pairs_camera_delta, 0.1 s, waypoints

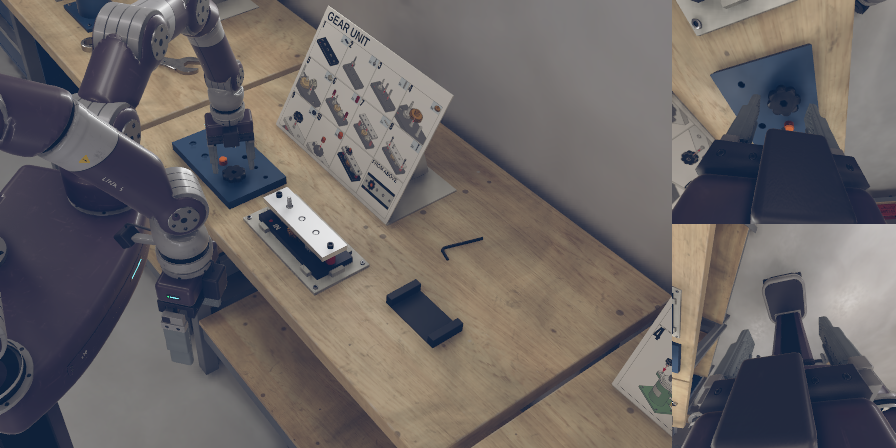R -188 137 1199, 0 73 68, -25 66 -71, 94. L -219 -128 1890, 0 73 68, -98 12 -13, 65. Base. Camera 1256, 0 -73 -68

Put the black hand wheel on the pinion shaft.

R: position x=+0 y=+0 z=+0 | L: position x=+0 y=+10 z=+10 rotation rx=+0.1 ry=+0.2 rz=+0.2 | base forward=+0 left=+0 turn_left=+0.0
